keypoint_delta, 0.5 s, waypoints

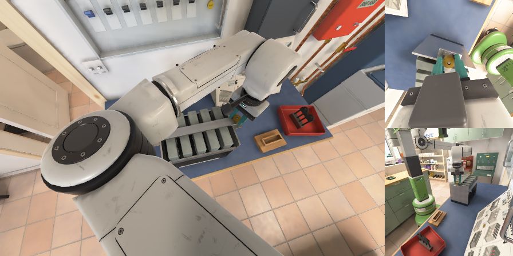R 164 413 224, 0 100 0, 67 0 -75, 29. Camera 651, 0 91 41, 100 0 0

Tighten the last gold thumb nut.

R499500499543501492457501508
